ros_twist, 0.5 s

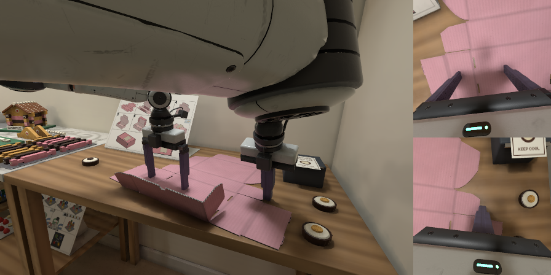R 709 -261 17, 33 0 -94, 1 -100 1, 0. L 615 31 16, 11 0 -99, 1 -100 0, 128. Base. Camera 181 -378 301, 83 51 -24, 53 -84 4

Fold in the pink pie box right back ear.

right_twist: {linear: {x: -0.001, y: 0.018, z: 0.059}, angular: {x: 0.00, y: 0.04, z: 0.00}}
right_gripper: {position: 0.000}
left_twist: {linear: {x: 0.000, y: 0.000, z: 0.000}, angular: {x: 0.00, y: 0.00, z: 0.00}}
left_gripper: {position: 0.128}
cmd_vel: {linear: {x: 0.000, y: 0.000}, angular: {z: 0.000}}
